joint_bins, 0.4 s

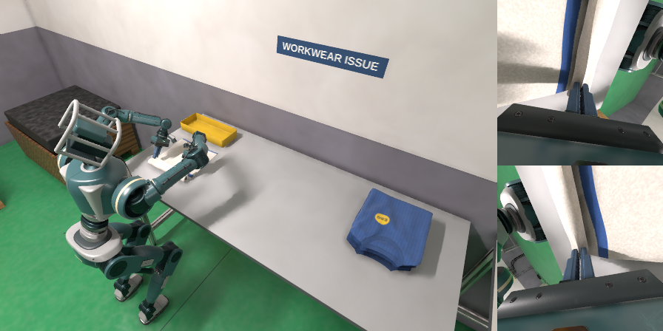R joints 103 16 -119 70 140 -100 -45, 423 -101 846, -64 0 -77, 77 -1 -64, 5. L joints 105 25 -120 77 136 -99 -47, 419 152 842, -61 0 -79, -79 0 61, 4. Torso joints 258. Base. Camera -340 -1067 1923, 62 43 -66, 58 -82 0

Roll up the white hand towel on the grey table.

109 111 127 82 136 99 111 13 109 111 128 85 136 102 111 5 128 128 128 128
